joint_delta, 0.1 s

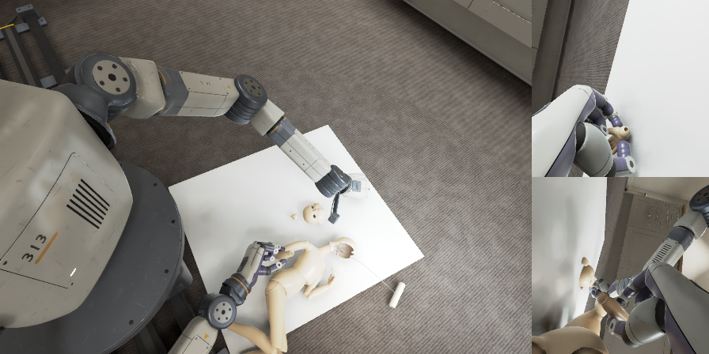R joints 27 23 -78 97 -27 -10 -7, 440 132 104, 82 41 -41, -36 91 18, 7, tips 15 31 124, 15 61 126, 7 45 63, -10 43 56, -22 42 51. L joints 43 41 -69 65 15 -53 51, 620 422 5, -7 40 -91, -99 -17 0, 10, tips 17 -26 107, 19 -56 107, 7 -45 64, -10 -41 58, -22 -41 53. Torso joints 22. Base. Camera 428 -81 908, -9 47 -88, 97 24 3

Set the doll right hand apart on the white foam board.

R500500500500500500500493t501509498i501490497m500500500r500499500l501499500 L504509504520507487494498t500500499i500503500m500501502r500500500l500500500
